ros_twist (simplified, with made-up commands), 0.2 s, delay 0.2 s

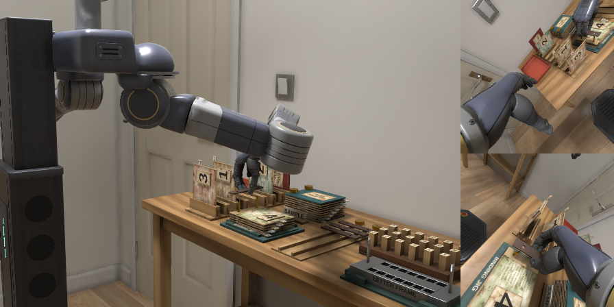R 456 -66 94, 0 2 -100, -10 99 2, 17, tips 15 32 124, 24 64 125, 6 64 125, -10 41 59, -22 42 51. L 307 276 259, -12 0 -99, -96 24 12, 96, tips 15 12 123, 21 -106 124, 4 -106 125, -13 -107 122, -28 -104 102. Base. Camera -396 -1170 443, 57 80 -18, 81 -58 2

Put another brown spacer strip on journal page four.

right_twist: {linear: {x: 0.004, y: -0.009, z: -0.018}, angular: {x: -0.35, y: -0.06, z: -0.05}}
right_gripper: {position: 0.003}
right_thumb: {thumb_x: 0.000, thumb_y: 0.000, thumb_z: 0.000}
right_index: {index_x: 0.000, index_y: 0.000, index_z: 0.000}
right_middle: {middle_x: 0.000, middle_y: 0.000, middle_z: 0.000}
right_ring: {ring_x: 0.000, ring_y: 0.000, ring_z: 0.000}
right_little: {little_x: 0.000, little_y: 0.000, little_z: 0.000}
left_twist: {linear: {x: 0.000, y: 0.000, z: 0.000}, angular: {x: 0.00, y: 0.00, z: 0.00}}
left_gripper: {position: 0.096}
left_thumb: {thumb_x: 0.000, thumb_y: 0.000, thumb_z: 0.000}
left_index: {index_x: 0.000, index_y: 0.000, index_z: 0.000}
left_middle: {middle_x: 0.000, middle_y: 0.000, middle_z: 0.000}
left_ring: {ring_x: 0.000, ring_y: 0.000, ring_z: 0.000}
left_little: {little_x: 0.000, little_y: 0.000, little_z: 0.000}
cmd_vel: {linear: {x: 0.000, y: 0.000}, angular: {z: 0.00}}
